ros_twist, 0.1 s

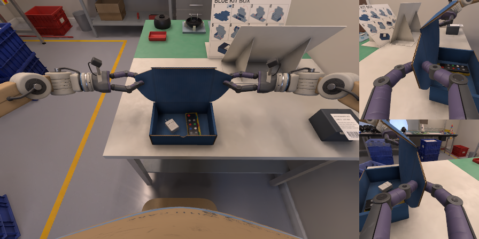R 526 -174 977, 30 93 -21, 95 -31 0, 5, tips 0 -11 146, 0 11 147. L 527 146 977, 30 -93 -21, -95 -30 0, 9, tips 0 13 146, 0 -13 146. Base. Head 0 54. Camera 98 0 1340, 58 0 -82, 0 -100 0

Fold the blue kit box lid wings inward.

right_twist: {linear: {x: -0.064, y: 0.014, z: 0.008}, angular: {x: 0.02, y: 0.00, z: -1.18}}
right_gripper: {position: 0.000}
right_thumb: {thumb_x: 0.000, thumb_y: 0.019, thumb_z: 0.001}
right_index: {index_x: 0.000, index_y: 0.000, index_z: 0.000}
left_twist: {linear: {x: -0.064, y: -0.011, z: 0.009}, angular: {x: 0.03, y: -0.04, z: 1.18}}
left_gripper: {position: 0.002}
left_thumb: {thumb_x: 0.000, thumb_y: -0.011, thumb_z: 0.000}
left_index: {index_x: 0.000, index_y: 0.011, index_z: 0.000}
cmd_vel: {linear: {x: 0.000, y: 0.000}, angular: {z: 0.00}}
head: {pan: 0.00, tilt: 0.00}
